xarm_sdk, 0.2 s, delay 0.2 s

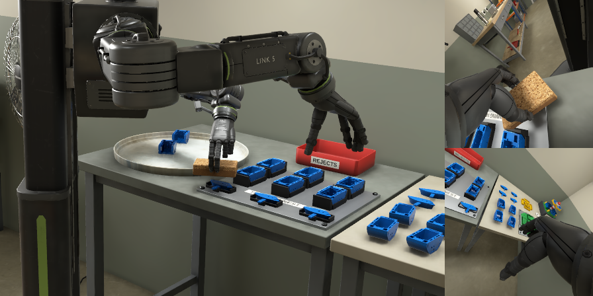R 450 -311 251, 0 0 -100, 91 42 0, 81, tips 13 -10 103, 18 89 104, 3 90 105, -11 90 102, -24 88 86. L 283 153 71, 0 0 -100, 19 98 0, 55, tips 12 -6 105, 20 -74 105, 5 -74 105, -9 -35 47, -18 -35 43. Base. Camera 144 -1396 553, 10 96 -27, 100 -9 4
right.set_servo_cartesian([450.2, -311.2, 251.0, 179.8, 0.0, 114.7])
right.set_gripper_position(850)
right.move_thumb(12.5, -10.4, 103.3)
right.move_index(17.7, 89.0, 104.3)
right.move_middle(3.3, 89.6, 105.3)
right.move_ring(-10.5, 89.9, 102.2)
right.move_little(-23.7, 87.9, 85.8)
left.set_servo_cartesian([283.0, 153.3, 70.7, -179.8, -0.1, 169.2])
left.set_gripper_position(585)
left.move_thumb(12.1, -5.9, 104.8)
left.move_index(19.5, -73.9, 105.5)
left.move_middle(4.7, -74.0, 105.2)
left.move_ring(-8.8, -35.3, 47.4)
left.move_little(-18.2, -34.7, 43.1)
base.move(0.0, 0.0, 0.0)

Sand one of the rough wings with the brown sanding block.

right.set_servo_cartesian([448.8, -310.7, 251.6, 179.8, 0.0, 114.7])
right.move_thumb(12.5, -10.3, 103.3)
left.set_servo_cartesian([280.7, 145.3, 44.8, -179.6, 0.2, 168.1])
left.set_gripper_position(432)
left.move_thumb(16.6, -51.1, 90.6)
left.move_index(18.0, -49.9, 102.5)
left.move_middle(4.4, -50.0, 99.3)
left.move_ring(-9.0, -35.5, 47.1)
left.move_little(-17.7, -33.9, 43.7)
base.move(0.1, 0.0, 0.0)
